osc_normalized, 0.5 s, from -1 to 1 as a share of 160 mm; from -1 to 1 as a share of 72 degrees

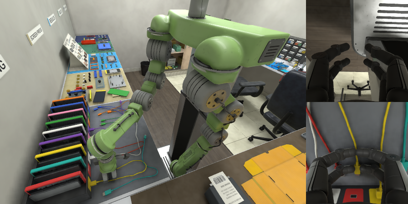R 436 146 823, 1 -9 -100, 11 99 -8, 0, tips 19 -7 132, 18 5 131, -18 12 130, -18 -12 129. L 18 198 462, -27 0 -96, 0 -100 0, 30, tips 18 23 147, 18 -23 147, -18 -23 147, -18 23 147. Base. Camera 379 489 1495, -29 -72 -63, -94 34 4

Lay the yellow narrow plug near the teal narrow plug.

[-0.302, -0.029, 0.429, 0.065, -0.009, -0.198, 1.00, 0.000, 0.000, 0.000, 0.000, 0.000, 0.000, 0.000, 0.000, 0.000, 0.000, 0.000, 0.000, 0.000, 0.000, 0.000, 0.000, 0.000, 0.000, 0.52, 0.000, 0.000, 0.000, 0.000, 0.000, 0.000, 0.000, 0.000, 0.000, 0.000, 0.000, 0.000, 0.000, 0.000, 0.000]
